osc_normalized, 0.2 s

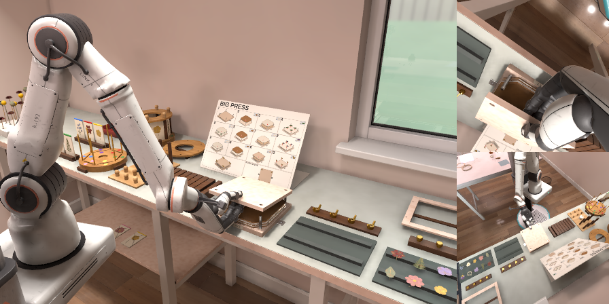R 396 -410 92, 94 -34 -2, 0 4 -100, 6, tips 20 51 177, 34 77 178, 8 78 177, -15 61 80, -31 60 72. Base. Camera -529 -666 664, 88 27 -39, 28 -96 -2

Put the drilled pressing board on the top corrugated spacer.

[-0.009, 0.005, 0.007, 0.007, 0.018, 0.000, 1.00, 0.000, 0.000, 0.000, 0.000, 0.000, 0.000, 0.000, 0.000, 0.000, 0.000, 0.000, 0.000, 0.000, 0.000, 0.000, 0.000, 0.000, 0.000]
